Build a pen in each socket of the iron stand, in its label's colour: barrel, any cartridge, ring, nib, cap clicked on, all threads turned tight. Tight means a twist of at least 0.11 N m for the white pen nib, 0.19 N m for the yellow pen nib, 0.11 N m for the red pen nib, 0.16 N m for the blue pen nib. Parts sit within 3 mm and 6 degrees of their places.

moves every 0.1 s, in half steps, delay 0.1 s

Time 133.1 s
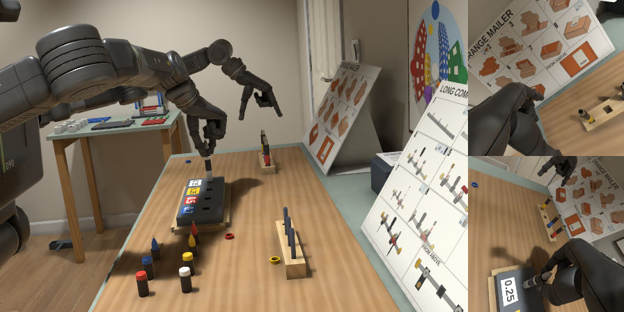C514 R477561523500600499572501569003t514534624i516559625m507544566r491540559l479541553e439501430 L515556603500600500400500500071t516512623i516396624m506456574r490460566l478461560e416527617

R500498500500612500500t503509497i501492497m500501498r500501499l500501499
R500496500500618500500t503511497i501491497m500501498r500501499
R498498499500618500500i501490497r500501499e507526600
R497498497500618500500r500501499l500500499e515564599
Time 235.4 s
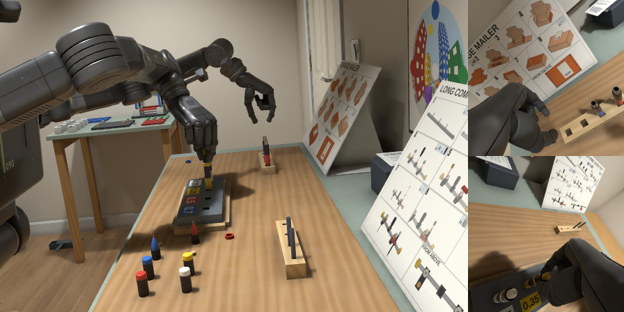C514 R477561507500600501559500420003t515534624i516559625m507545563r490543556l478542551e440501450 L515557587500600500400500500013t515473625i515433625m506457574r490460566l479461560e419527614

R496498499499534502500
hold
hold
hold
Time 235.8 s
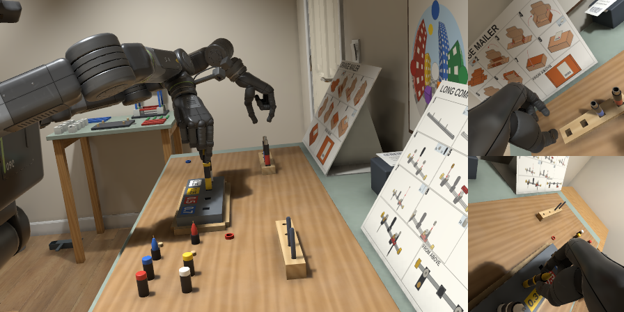C514 R477561507500600500538500407004t515533624i516559625m507545563r490543556l478542551e440505458 L514556587500600500400500500013t515473625i515433625m506457574r490460566l479461560e419527614

hold
hold
R497500500
hold
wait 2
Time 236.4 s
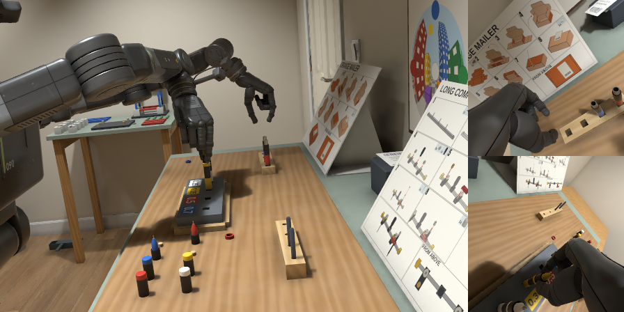C514 R477561508500600500538500407003t516534624i516559625m507545563r490543556l478542551e440505458 L515556587500600500400500500013t515473625i515433625m506457574r490460566l479461560e419527614

R497500497500496500500t502506498i501494498
R498500499500482500500t500501500i500499500
R500498497500444500500t500499500i500501500
R500498497502406501500t500499500i500502500
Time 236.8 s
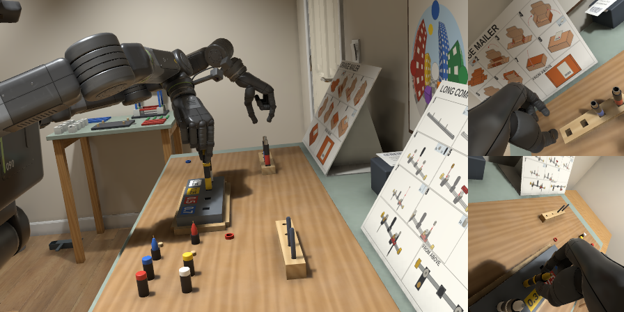C514 R477561508500600500546500411005t515533624i516560626m507545563r490543556l478542551e440505457 L515556587500600500400500500013t515473625i515433625m506457574r490460566l479461560e419527614

R498498496502386501500t500498500i500502500
R497498497501380498500t500497500i500502500
R497498497501380498500t500497500i500503500
R497498497500382500500i499503500m500499505r500498503l501498502
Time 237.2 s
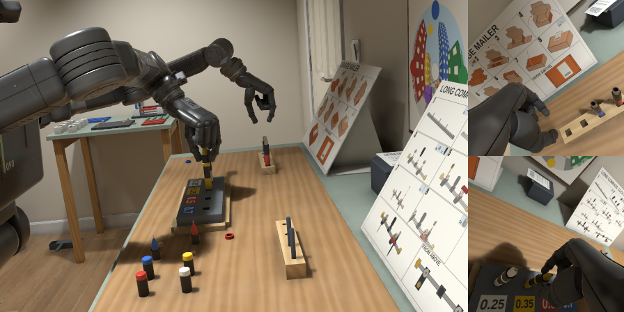C514 R477561508500600500596500471009t515530624i516563626m507545563r490543556l478542551e441503439 L515556587500600500400500500013t515473625i515433625m506457574r490460566l479461560e419527614

R497496497500382500500m500499504r500499503l500499503
R497498497502384501500m500499505r500498506l501498505
R500498497502394501500m500498505r500500504l500499503
R500498497503402500500r500500504l501498503
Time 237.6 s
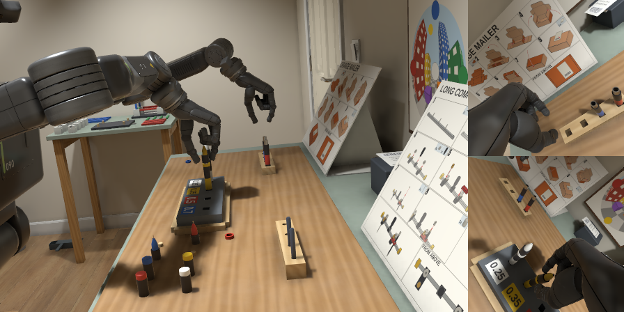C514 R477561508499600499587501550011t515529624i515566626m507544568r490541561l478540555e440510419 L515556587500600500400500500013t515473625i515433625m506457574r490460566l479461560e419527614

R500498497503406500500m500499504r500500502l501499503
R500498497502408501500r500500502
R500498497500408500500r500500502e510536510
R498498499500402500500m499501501l500500501
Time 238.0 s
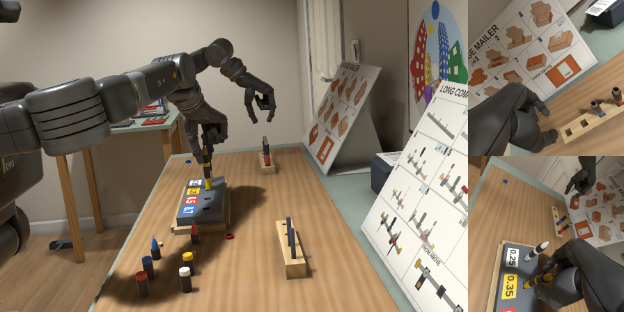C514 R477561508499600499539501592010t515529624i515566626m507542572r490541564l479539558e439519413 L515556587500600500400500500013t515473625i515433625m506457574r490460566l479461560e419527614

R498498499501398498500r500499501l500500501e520534549
R498498499501392498500m500501501r500499501
R498498499501386498500m500501501
R496500499500402500500m500501501
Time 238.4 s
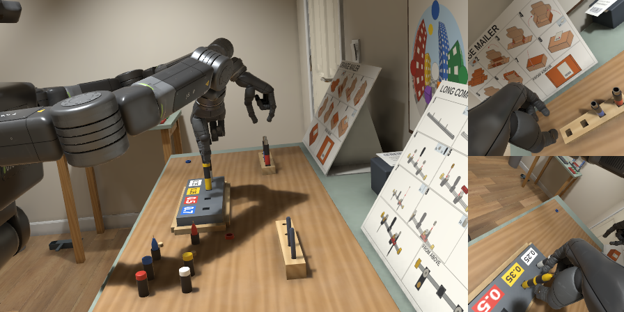C514 R477561507500600499468501595010t515529624i515566626m506543573r490540566l479539559e443525422 L515556587500600500400500500013t515473625i515433625m506457574r490460566l479461560e419527614

R496498499500446500500
hold
hold
R498498496500500500500
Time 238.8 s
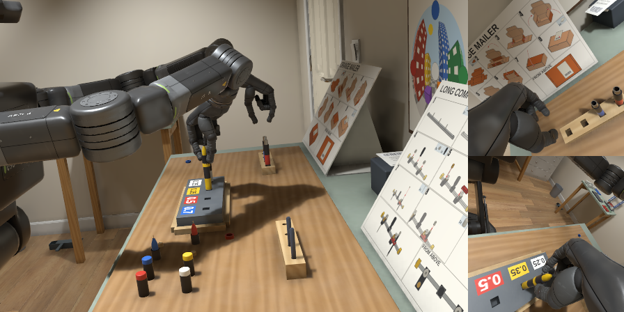C514 R477561508500600500438500578011t515529624i515566626m506543574r490540566l479539559e445527435 L515557587500600500400500500013t515473625i515433625m506457574r490460566l479461560e419527614

R498498499
hold
Rt499502500i500496499
R497498497500506500500t500504500i501493500
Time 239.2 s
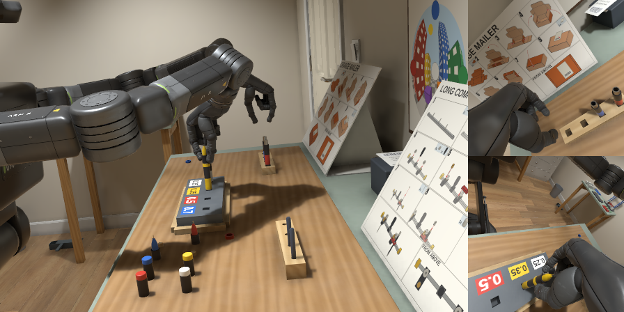C514 R477561508500600500437500578011t515529624i515566626m506543574r490540566l479539559e445527435 L515556587500600500400500500013t515473625i515433625m506457574r490460566l479461560e419527614

R497498497500510500500t500504500
R498498496500514500500t500504500i500495500e498494486
R498498496501514498500t500501500i500498499
R498498499501516498500t501505499i501494498m500500499r500500499l500501499
